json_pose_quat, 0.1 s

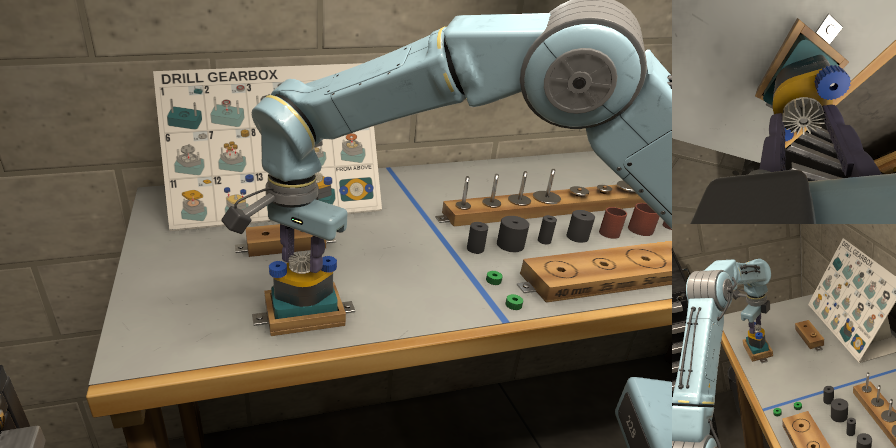R 671 -105 103, 3 4 -100, -93 37 -1, 37. Base. Camera 505 486 506, 15 -85 -50, -98 -18 1
{"arm": {"position": [0.671, -0.105, 0.103], "rotation": [0.022, -0.560, 0.828, 0.009], "gripper": 0.037}, "base": [0.000, 0.000, 0.000]}

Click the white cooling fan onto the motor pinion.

{"arm": {"position": [0.672, -0.105, 0.095], "gripper": 0.000}}
